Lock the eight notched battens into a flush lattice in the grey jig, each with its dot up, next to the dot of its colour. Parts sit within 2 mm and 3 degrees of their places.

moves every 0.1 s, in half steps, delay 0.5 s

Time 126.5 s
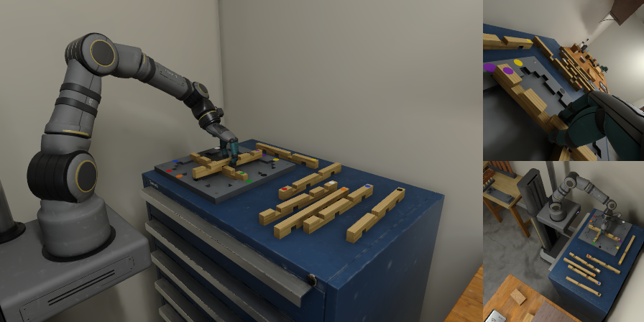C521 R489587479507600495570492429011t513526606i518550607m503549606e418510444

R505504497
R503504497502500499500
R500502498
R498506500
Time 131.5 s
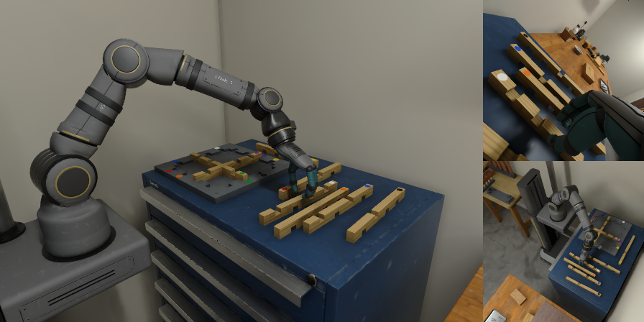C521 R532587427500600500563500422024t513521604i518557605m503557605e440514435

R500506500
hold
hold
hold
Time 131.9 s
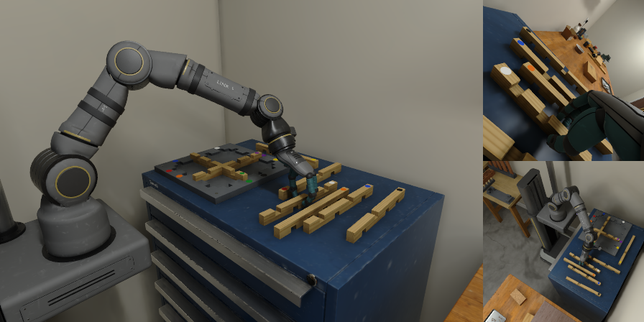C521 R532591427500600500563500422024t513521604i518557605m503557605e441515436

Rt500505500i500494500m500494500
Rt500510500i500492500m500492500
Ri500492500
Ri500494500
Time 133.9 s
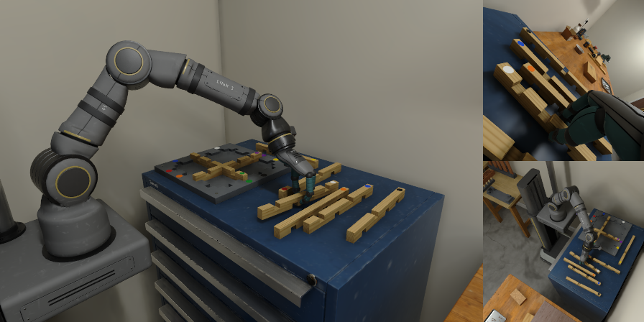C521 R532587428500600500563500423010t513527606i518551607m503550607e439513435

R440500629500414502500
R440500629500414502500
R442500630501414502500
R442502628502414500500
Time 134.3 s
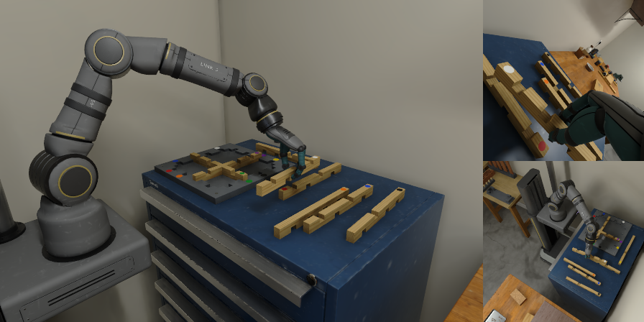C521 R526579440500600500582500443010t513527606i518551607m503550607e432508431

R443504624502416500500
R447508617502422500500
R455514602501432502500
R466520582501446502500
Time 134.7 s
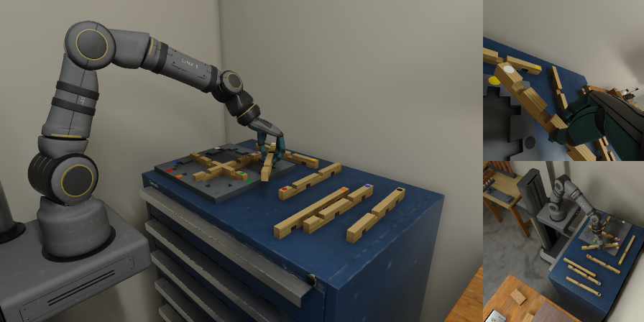C521 R515578464500600499600500494010t513527606i518551607m503550607e425504427

R477522552502464500500
R489522528502480500500
R495514511
hold
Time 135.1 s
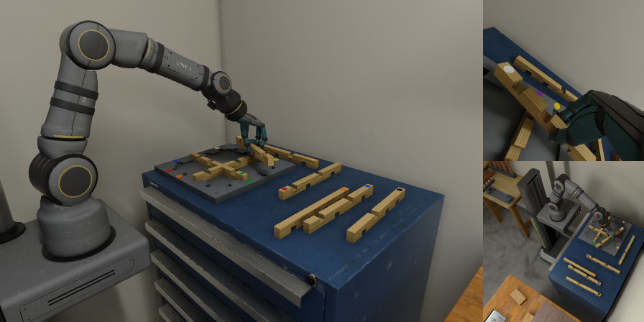C521 R505579486500600499590500545010t513527606i518551607m503550607e425504427

hold
R502500499500500500500
hold
hold
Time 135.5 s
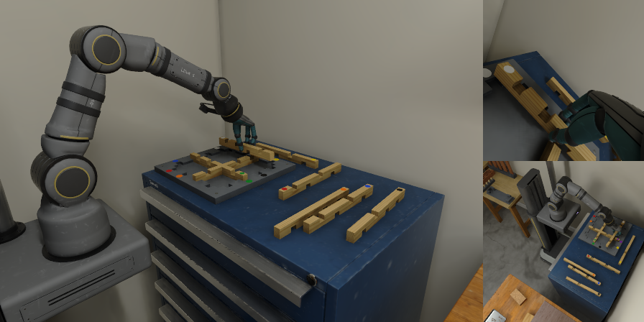C521 R499583498500600499574500567010t513527606i518551607m503550607e429506429

R500498500500496500500
R502500500500492500500
R502504500500492500500
R502510499
R500512498
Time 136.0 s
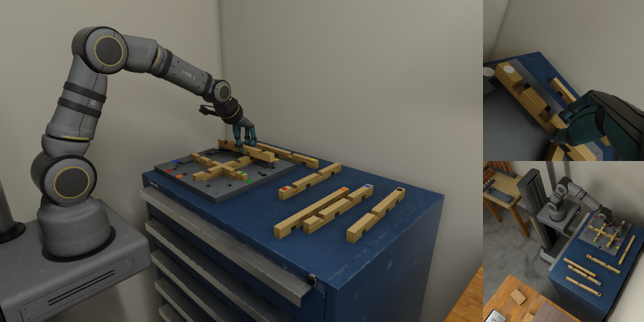C521 R499584498500600499574501568010t513527606i518551607m503550607e429506429

R500512498
R500510498
R500508498
hold
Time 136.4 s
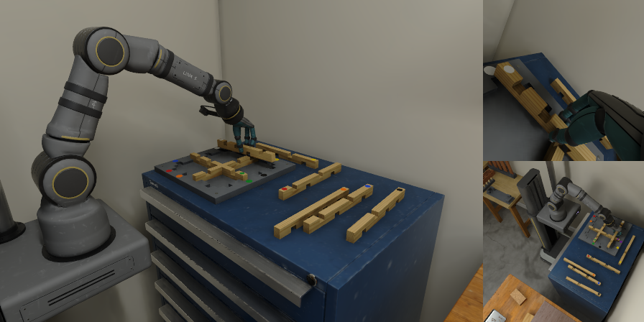C521 R499584498500600499571501570010t513527606i518551607m503550607e431506429

R502502500
R503502503
hold
R500502500
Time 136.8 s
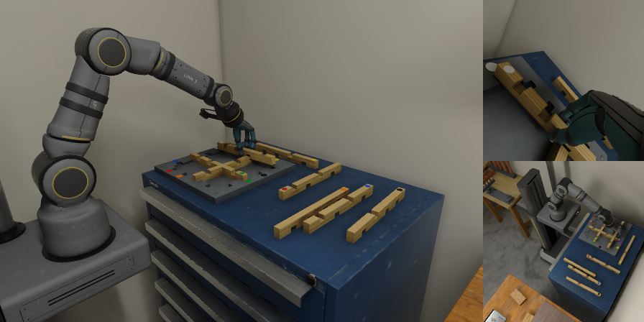C521 R499586498500600499571501570010t513527606i518551607m503550607e431507429

R499500498
R499502498501500502500
R500504498503500503500
R500506498505500503500
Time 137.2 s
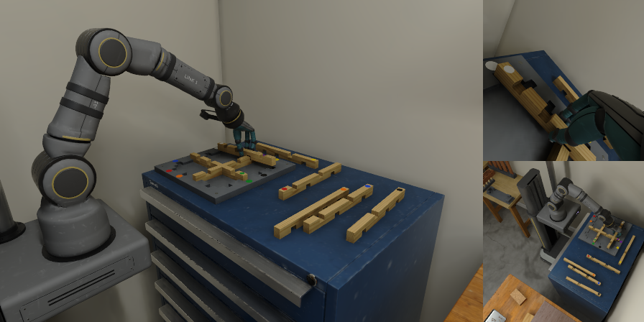C521 R500587498500600499571501570010t513527606i518551607m503550607e431507429

R499506498503500503500
R502506500501500502500
R503506503501500502500t498505497m500499498
R502506500t497506495m501498497
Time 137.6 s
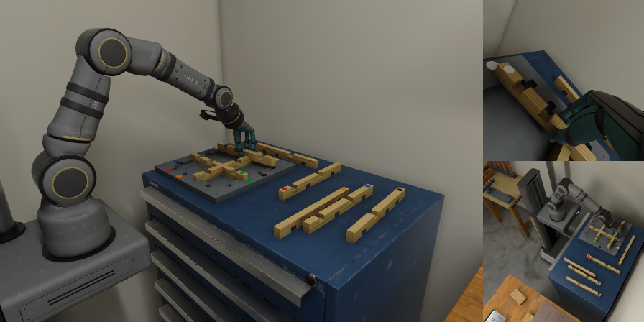C521 R499587498499600500571501570010t513527606i518551607m503550607e431507429

R500502498t497505495
R499506496t498511494m501497497
R501510496t500517493m501496498
Rt501520494m500496499
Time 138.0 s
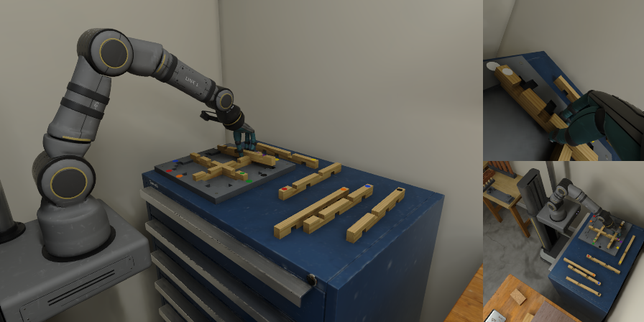C521 R499588498498600502571500570011t513527606i518550607m503550606e433507429

hold
hold
Rm499497500
Rm499495500
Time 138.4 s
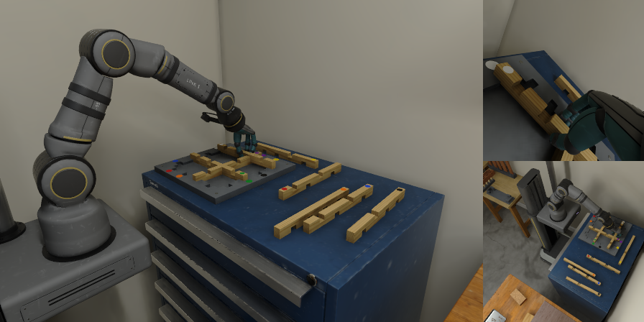C521 R500589499498600503571500570011t511525603i518549607m504550604e433507429

Rm499493500
Ri499487496m499491499
R500500500m500490497
R500502500m502489494
R500506498
hold
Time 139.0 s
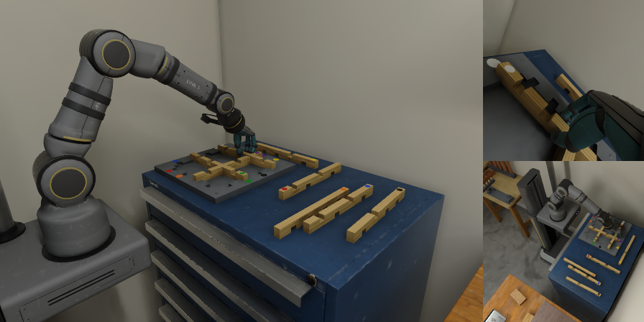C521 R499590498498600502571500570011t512528604i518551607m503551606e433507429

hold
hold
Rt500509497i500494498m500499499
Rt499500500i500499500m499500500
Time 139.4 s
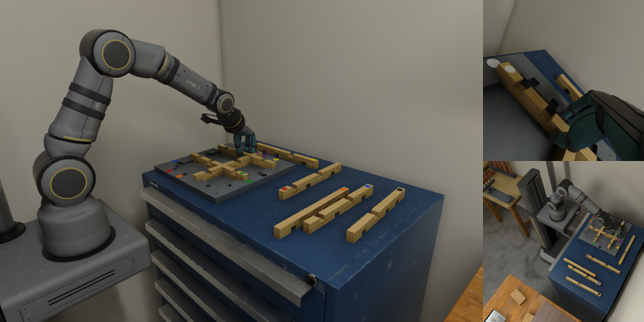C521 R499590498498600502571500570010t511527604i517550607m502550607e433507429

R500502500t500499500i500501500m500501500
Rt500498500i500501500m500501500
R502500500502500500500t500498500i500502500m501502500
Rt500498500i499503500m500503500
Rt501492500i499510498m500508499
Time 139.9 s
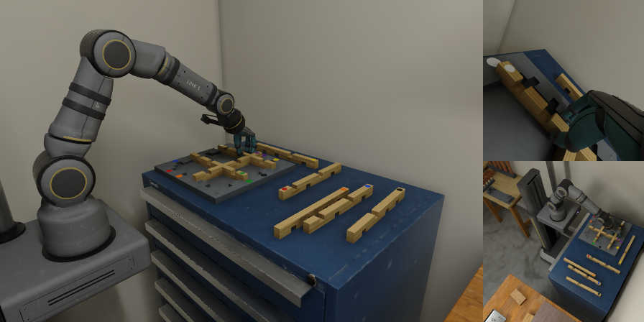C521 R499590498498600502571500570012t512527604i517551607m503551607e433507429

Ri500508498
Rt501495500i501505498m500508499
Rt501500500i501501499
R502498500i501500500m500506500
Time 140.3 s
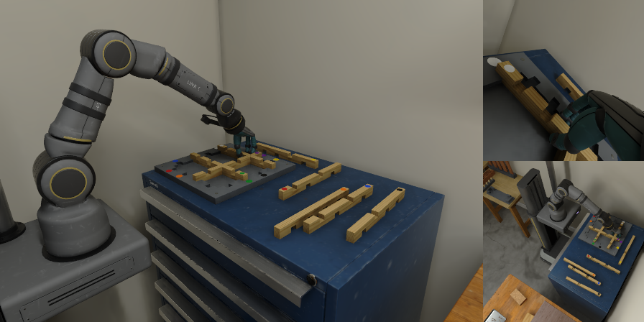C521 R499591498497600503571500570016t511524604i517553607m504553607e433507429

R502494500
R502482500t500501500m500505501
R502466500
R508450494500508500500m500500501
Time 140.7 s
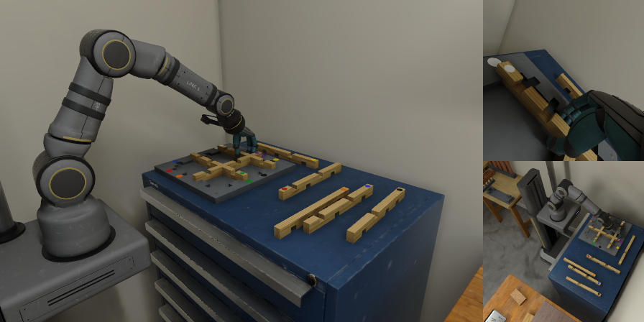C521 R499590498497600503571500570028t512518604i517559605m504557605e433507429

R521442480500520500500m500497500
R540446464498540500500
R558462446498560500500
R572478433498574500500
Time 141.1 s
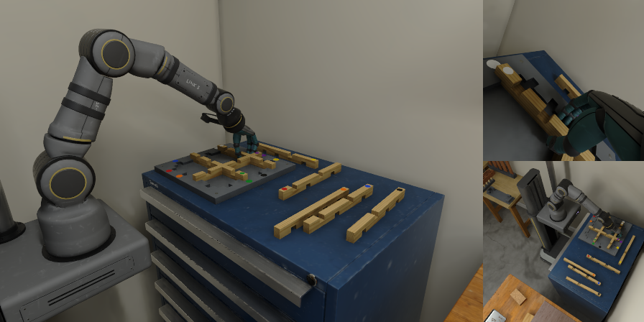C521 R499589498497600503571500570029t513519604i518559605m504562605e433507428

R579490427498580500500
R579496427498582500500
R579500427496582499500
R579502427496582499500
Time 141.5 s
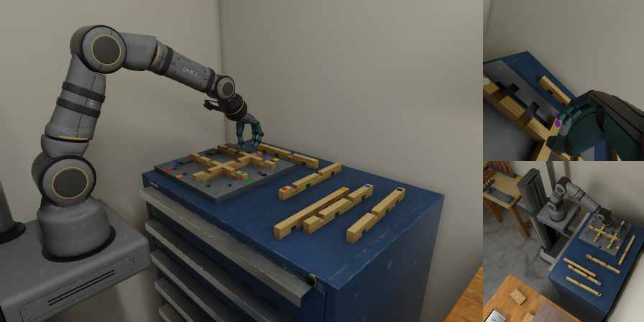C521 R505578493498600503584500554028t513519604i518559605m504560605e429505428

R581504427496582499500
R579506427498582500500
R579510427498582500500
R574516432498576500500
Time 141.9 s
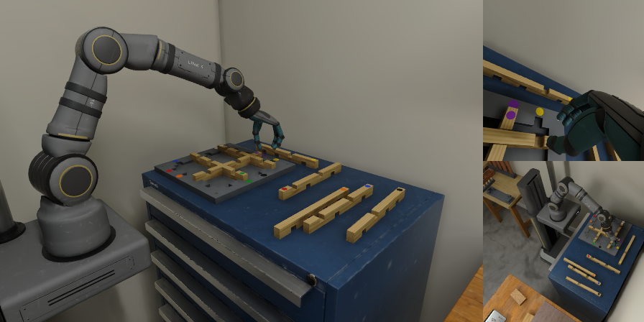C521 R517577481499600503599501513027t513519604i518559605m504560605e429507432

R566522442498566501500
R550526455498550501500
R532530469498534500500
R516526483500520500500
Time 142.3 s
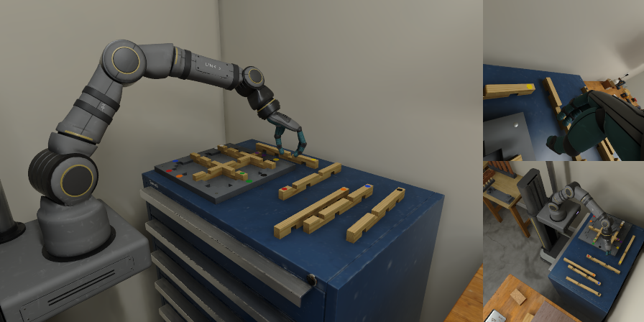C521 R532578468500600501593500463027t513519604i518559605m504559605e436514440

R508516494
R502506499500502500500
hold
hold
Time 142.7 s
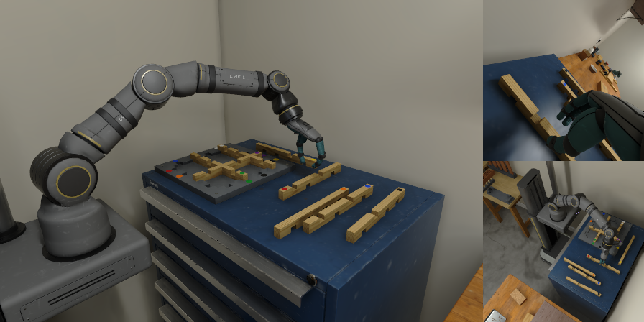C521 R543582457499600500570500428027t513519604i518559605m504559605e450530445

hold
R500510500
R500524500
R500536500
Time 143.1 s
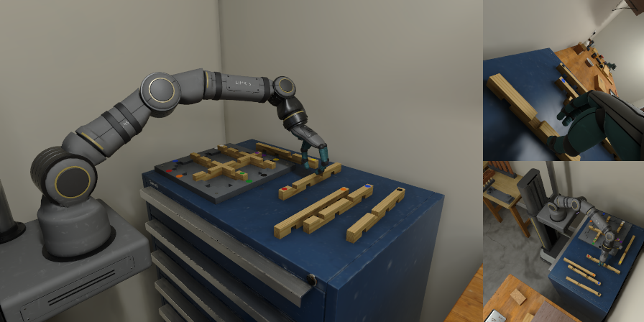C521 R544585457500600500567500426027t513519604i518559605m504559605e452532445

R500538500
R500530500
R500520500
R500510498
hold
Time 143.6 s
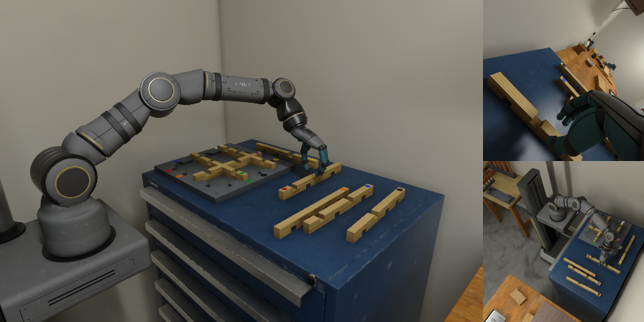C521 R544586457500600500567500426027t513519604i518559605m504559605e452532446

hold
hold
Rt500506500i500494500m500494500
Rt501511500i500492500m500490500
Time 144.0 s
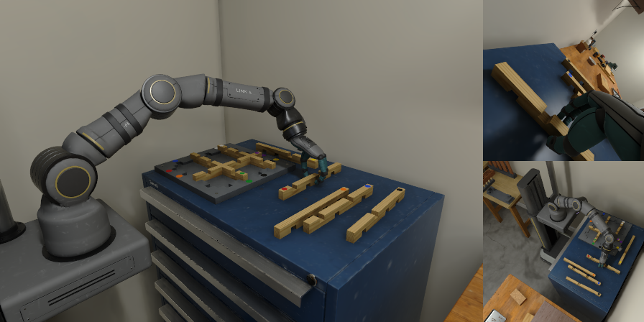C521 R544592457500600500567500426027t513519604i518559605m504559605e452534447

Ri500492500m500490500
R500500500i500492500m500494500
Rt500507500m500495500
Rt501511498i499491499m500492498
Rt501515497i499489498m500490497
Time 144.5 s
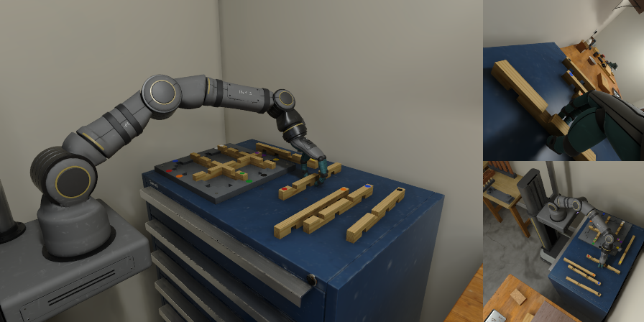C521 R544593457500600500567500426023t513522604i518557605m504557605e452534447

Rt501518495i499489497m500489495
Rt501520494m501488494
Rt500520493m501489493
hold
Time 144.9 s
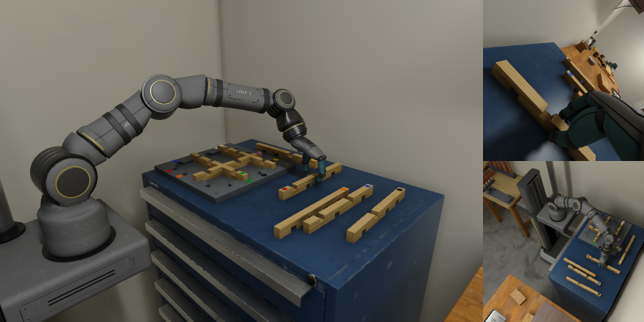C521 R544592457500600500567500426012t513527606i518551606m503551607e452534447

hold
hold
R500478500
R498452501
R483430510
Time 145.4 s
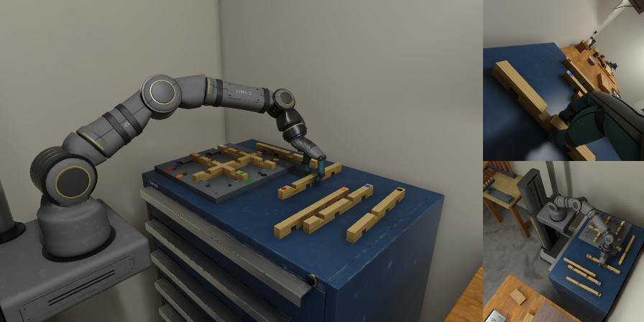C521 R544592457500600500567500426011t513527606i518550607m503550606e452534447

R462428522
R430442541
R405464553
R388484563e422442508
R383494566
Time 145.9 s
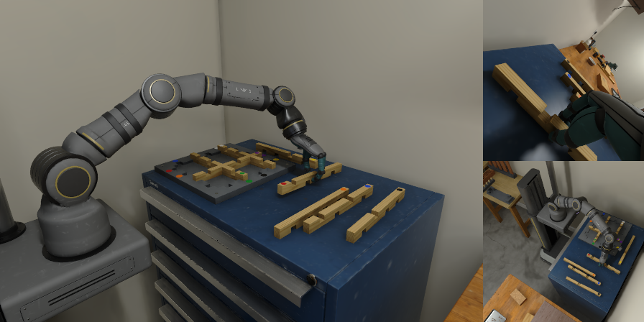C521 R544589457500600500567500426011t513527606i518550607m503550605e452533446

R383500568501498502500
R383500566
R383500566
R383500566
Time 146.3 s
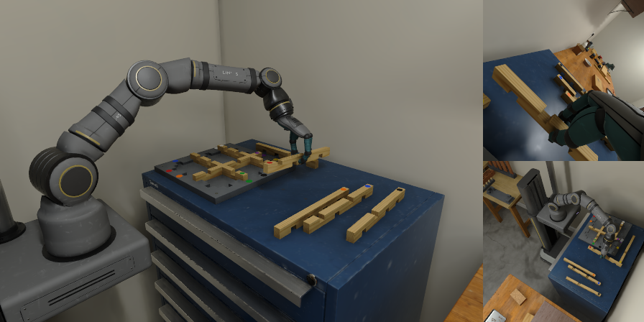C521 R534579463500600500567500426011t513527606i518550607m503550605e443524447

R383500566
R385502567
R388504563
R395508561
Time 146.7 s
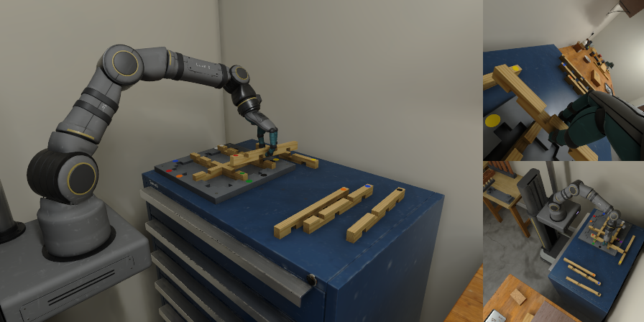C521 R512578475500600501568501427011t513527606i518550607m503549605e430516448

R409512552
R430516541
R455518526
R474518514
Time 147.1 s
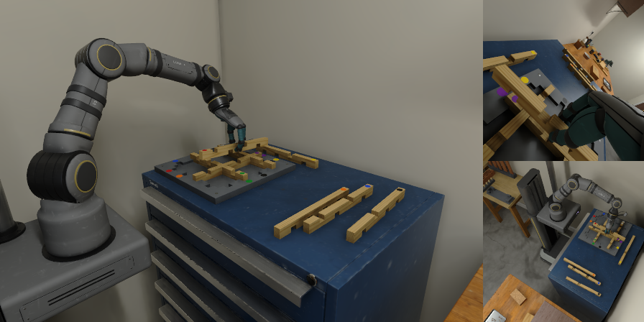C521 R491578487500600501568501427011t513527606i518550607m503549605e420513448

R490512506501498502500
R498504501
hold
hold
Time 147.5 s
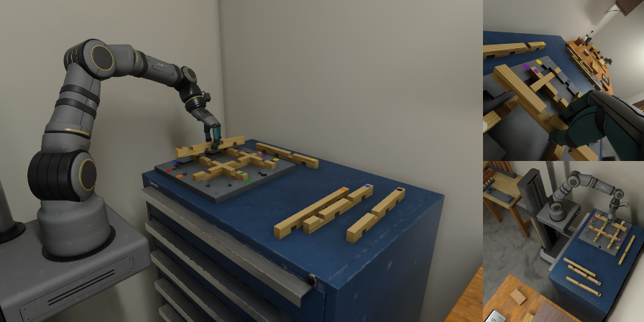C521 R473581498500600500568501427011t513527606i518550607m503549605e414514450

hold
R502500499
hold
hold
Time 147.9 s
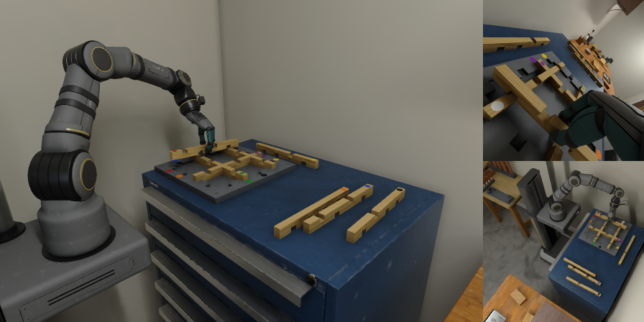C521 R470583500499600501568501427011t513527606i518550607m503549605e413514451

R503506497503500497500
R501514496506498493500
R501518496
R502518499503498497500
R502514499
R502510500
R502504499
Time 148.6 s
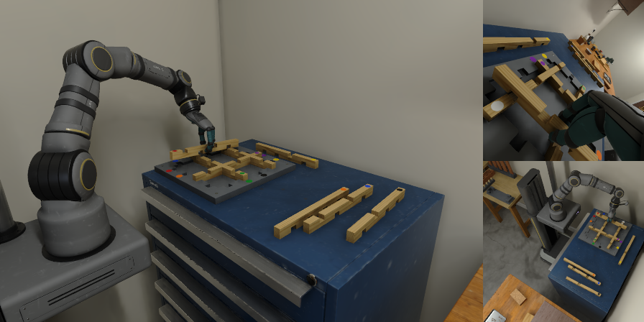C521 R470583499499600501568502427011t513527606i518550607m503549605e413514451

hold
R505500495
hold
R502500499
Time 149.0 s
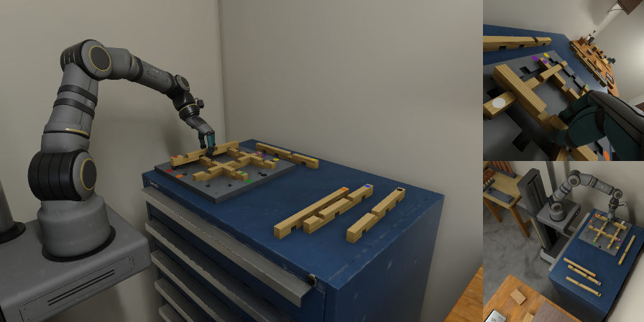C521 R470586499502600504569501428011t513527606i518550607m503549605e412513450

R500502500
R500504500502500499500
R500506500505500497500
R500504500505500495500
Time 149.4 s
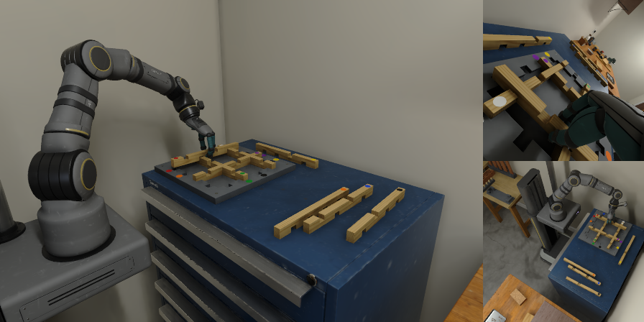C521 R471587499502600504569501428011t513526606i518550607m503549605e412513450

R500504502
R502504499
R505502495500500498500
R505502497
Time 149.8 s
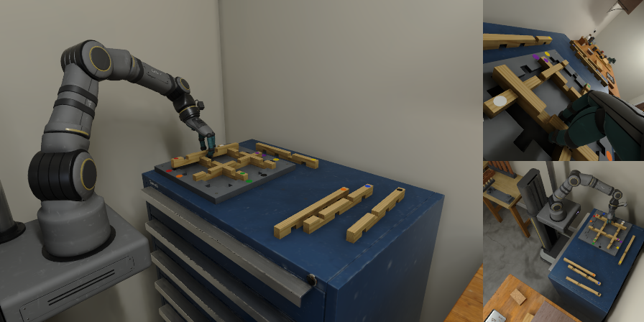C521 R471588499502600504569501428011t513526606i518550607m503549605e412514451

R500502500
R500508500
R500510498
R502510499
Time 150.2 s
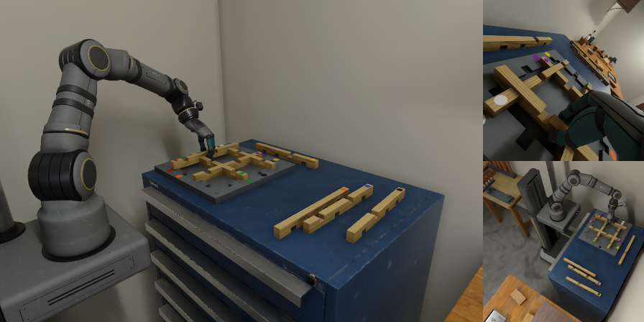C521 R470588500504600506569501428011t513526606i518550607m503549605e412513450

R502504499
hold
hold
Rt499503499i500495498m500500501
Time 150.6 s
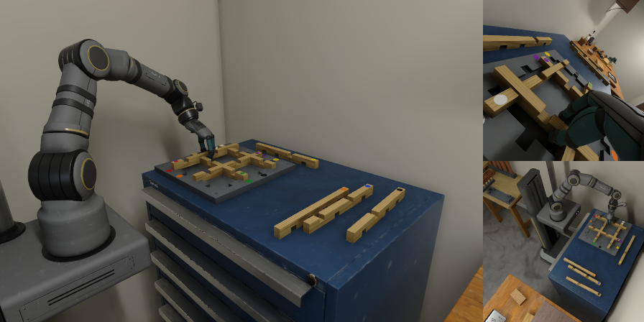C521 R470589499505600506569501428011t513526606i518550607m503549605e412513450

Rt500501500i500499500m500499500
Rt500499500i500501500m500501500
Rt500499500i500502500m500501499
Rt500499500i500503500m500502500
Rt500498500i500503500m500503500
Rt500494499i500508499m500509500
Rt500496499i500506499m500507500
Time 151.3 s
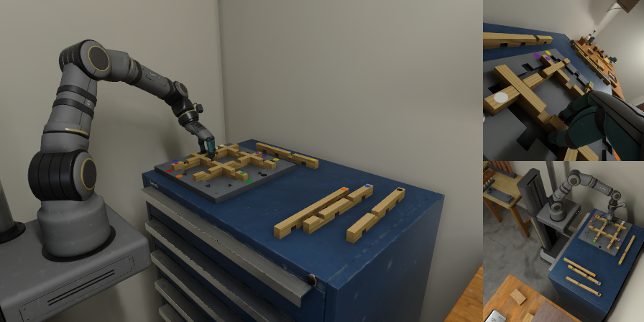C521 R471590499505600506569501428014t513524606i518551607m503550605e412513450

Rt500498499i500504499m500504500
Rt500501499
Ri500499499m500499500
Ri500499500
R500496498
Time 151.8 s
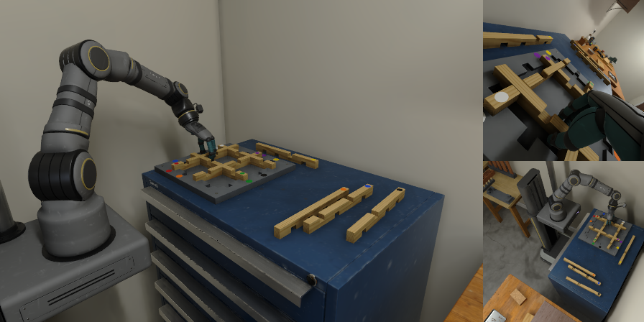C521 R471590499505600506569501428022t513521606i518556606m503556605e412513451

R500492498
R500478498
R502462499
R513446489
R532440471
R558448446500502502500
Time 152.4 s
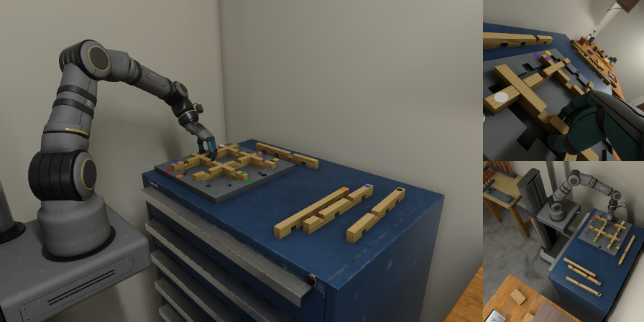C521 R470590499505600506569501428024t513521605i518557606m503557605e412513450

R585466420
R604482402498502501500
R612494393498500501500
R613498391498502501500
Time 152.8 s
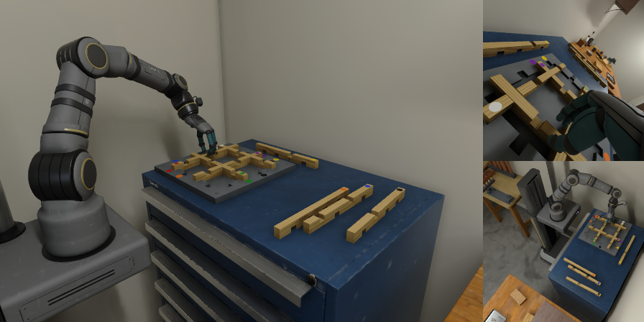C521 R471583498505600506569501428024t513521605i518557606m503557605e412512448

R613500391498502501500
R612500393496502501500
R614500394
R614498394498500501500
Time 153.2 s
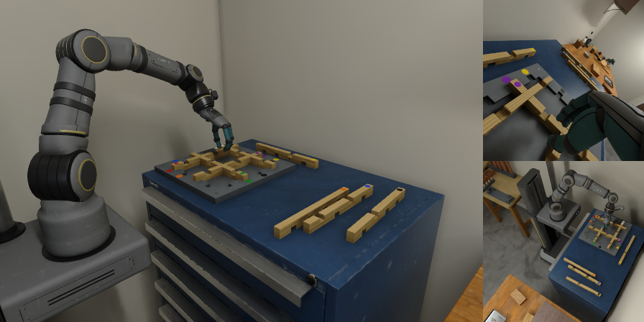C521 R486577484504600506569501427024t513521605i518557606m503557605e415508442

R613498391498502501500
R613498391498502501500
R612500393
R612502393498500501500
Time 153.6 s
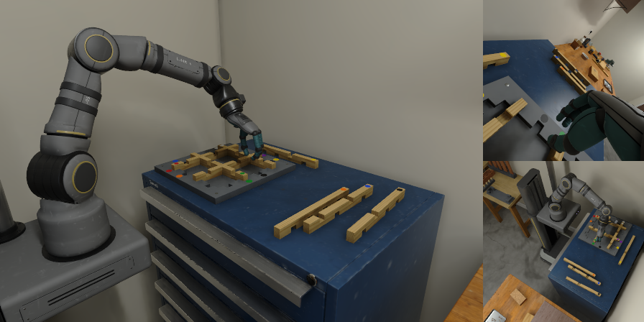C521 R507577465503600504568501427024t513521605i518557606m503557605e422508439

R612506393
R604514402498502501500
R589522414498502500500
R566528438
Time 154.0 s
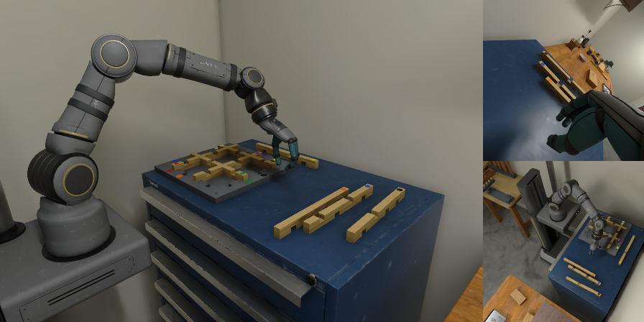C521 R527577445501600502567501426024t513521605i518557606m503557605e432511438

R542532461
R523528481
R510518492
hold
